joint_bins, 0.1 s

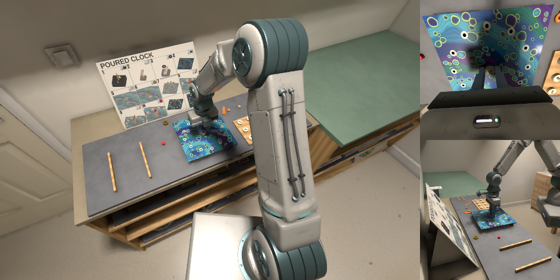R joints -18 36 11 105 -9 39 5, 513 221 61, 0 1 -100, 49 -87 0, 23. Torso joints 545. Base. Camera -3 156 697, 59 4 -80, 7 -100 0

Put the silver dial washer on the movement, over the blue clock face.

128 128 128 128 128 128 128 34 128 128 128 128
